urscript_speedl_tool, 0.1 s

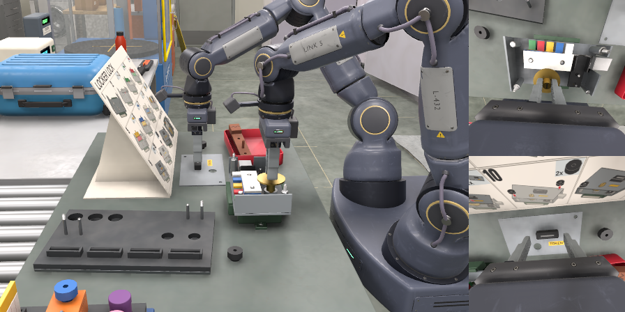R -85 460 1126, 0 100 0, -7 0 100, 68. L 83 406 895, 0 100 1, -6 -1 100, 17. Base. Camera 505, 1 39 92, 100 -2 0

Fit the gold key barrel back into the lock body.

speedl(in_tool([0.005, 0.002, 0.070, 0.00, 0.00, 0.00]), a=5) # right
rq_move(98) # right
speedl(in_tool([0.000, 0.000, 0.000, 0.00, 0.00, 0.00]), a=5) # left
rq_move(181) # left
set_base([0.000, 0.000, 0.00])
